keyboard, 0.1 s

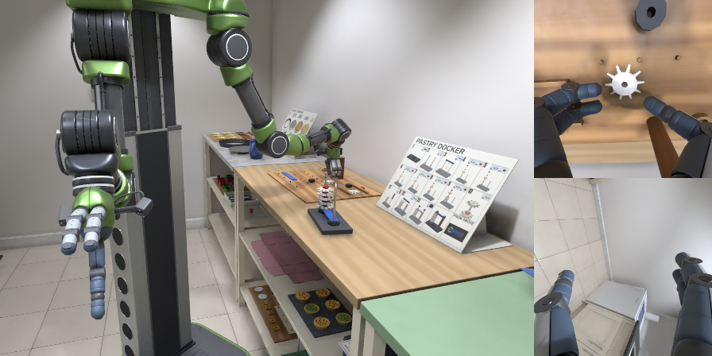R -227 255 433, 28 45 -85, 14 -89 -43, 126, tips 0 -75 146, 12 74 147, -12 74 147. L 300 444 1657, 0 100 0, -17 0 99, 48, tips 0 33 129, 12 -32 131, -12 -32 130. Base. Camera 482, 0 26 96, 100 -1 0

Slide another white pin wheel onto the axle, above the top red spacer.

L> f6 x1
